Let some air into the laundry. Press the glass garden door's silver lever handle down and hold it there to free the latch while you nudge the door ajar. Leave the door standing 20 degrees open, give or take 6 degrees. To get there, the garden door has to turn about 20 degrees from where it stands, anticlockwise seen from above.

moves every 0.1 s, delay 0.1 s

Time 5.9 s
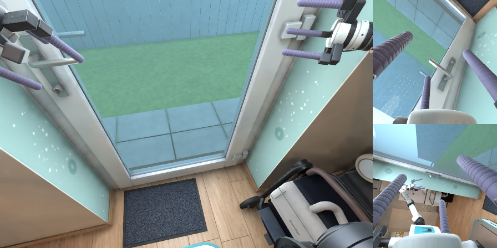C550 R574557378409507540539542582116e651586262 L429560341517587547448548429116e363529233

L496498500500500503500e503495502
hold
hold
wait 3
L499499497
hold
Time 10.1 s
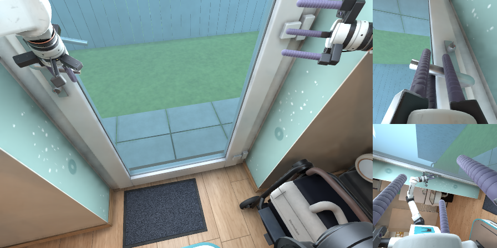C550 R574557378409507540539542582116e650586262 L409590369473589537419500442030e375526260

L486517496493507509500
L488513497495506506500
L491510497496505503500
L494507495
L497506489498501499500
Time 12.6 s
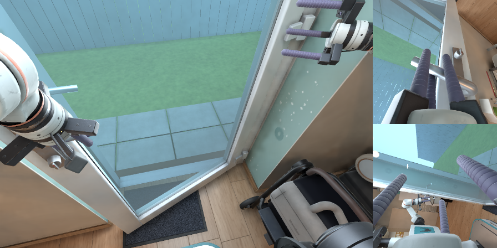C550 R574557378409507540539542582116e651586262 L443588306491594533444523420030e369519230

L502489502506498491500e486521493
L502493500503499495500e494510496
hold
hold
hold
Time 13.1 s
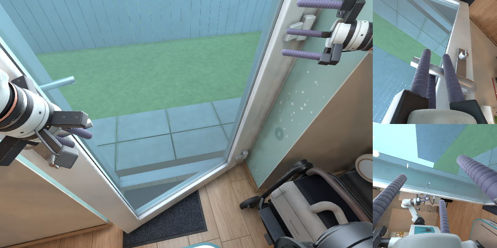C550 R574557378409507540539542582116e651586262 L444584307501592540448535422030e362529226

R500499499 L500500499500499501528
hold
hold
hold
L499497497
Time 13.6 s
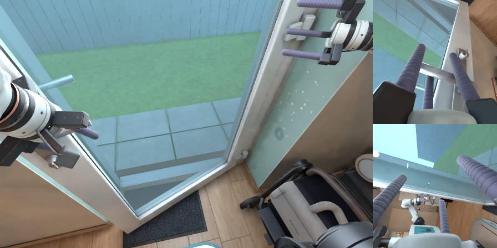C550 R574557378409507540539542582116e651586262 L444584307500592540449534421058e362528226

L499487493e500500497
L499475488500500500510e498503496
L500465482501500499500e497505494
L503459477502500498540e497504492
L508460471505500497533e496505490
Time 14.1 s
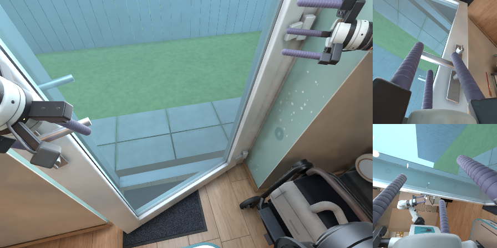C550 R574557378409507540539542582116e651586262 L444572301501591541449536422076e362529223

L511466469507500497500e496506490
L507480479505500498500e498504494
hold
hold
hold
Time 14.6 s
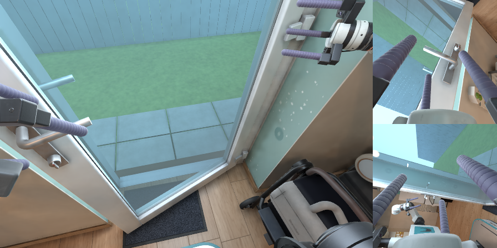C550 R574557378409507540539542582116e651586262 L448560291504588548450544425100e360532220

hold
hold
hold
hold
hold
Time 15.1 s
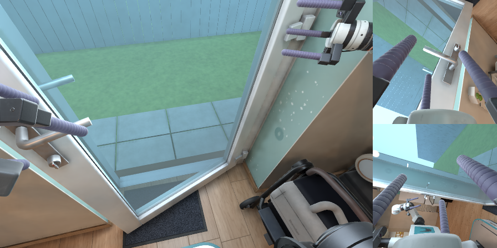C550 R574557378409507540539542582116e651586262 L448561291504588548450543425100e360532220

hold
hold
hold
hold
hold
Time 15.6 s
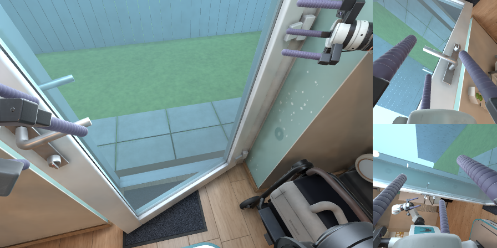C550 R574557378409507540539542582116e651586262 L448561291504588548450543425100e360532219

hold
hold
hold
hold
hold
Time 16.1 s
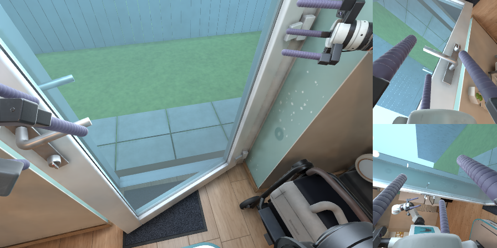C550 R574557378409507540539542582116e651586262 L448561291504588548450543425100e360532219

done
